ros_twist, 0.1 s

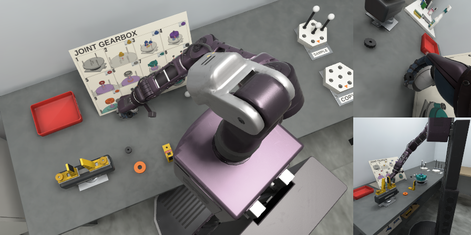R 452 -6 39, -1 0 -100, 57 82 0, 19, tips 13 23 104, 20 54 105, 5 54 105, -8 34 48, -18 34 43. Base. Camera 30 148 1207, 23 -22 -95, -70 -71 0

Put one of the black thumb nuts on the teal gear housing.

twist: {linear: {x: -0.012, y: 0.011, z: 0.007}, angular: {x: -0.01, y: -0.02, z: 0.00}}
gripper: {position: 0.004}
thumb: {thumb_x: 0.000, thumb_y: 0.000, thumb_z: 0.000}
index: {index_x: 0.000, index_y: 0.000, index_z: 0.000}
middle: {middle_x: 0.000, middle_y: 0.000, middle_z: 0.000}
ring: {ring_x: 0.000, ring_y: 0.000, ring_z: 0.000}
little: {little_x: 0.000, little_y: 0.000, little_z: 0.000}
cmd_vel: {linear: {x: -0.140, y: 0.135}, angular: {z: -0.46}}
